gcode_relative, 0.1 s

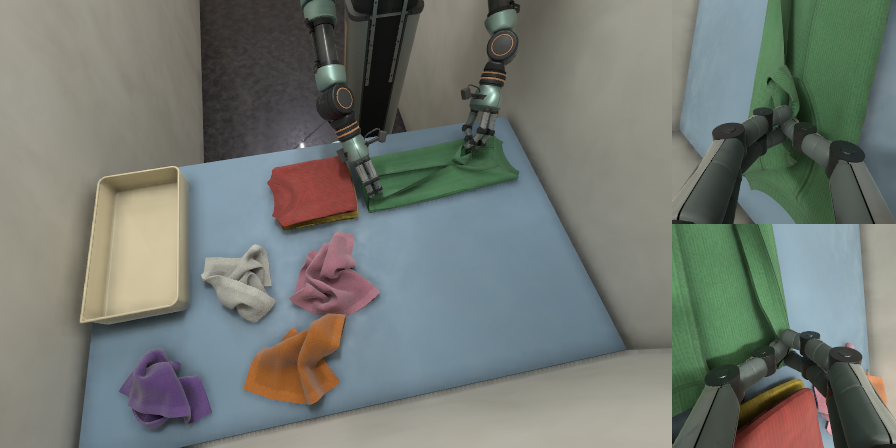R 376 -129 43, 71 30 -63, 68 -9 73, 0, tips 0 -5 146, 12 5 147, -12 6 147. L 294 163 56, 67 -32 -67, -74 -17 -65, 0, tips 0 6 146, 12 -1 147, -12 -5 146. Base. Camera 758 -306 760, -39 8 -92, 19 98 0

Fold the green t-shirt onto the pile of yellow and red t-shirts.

G4 P0
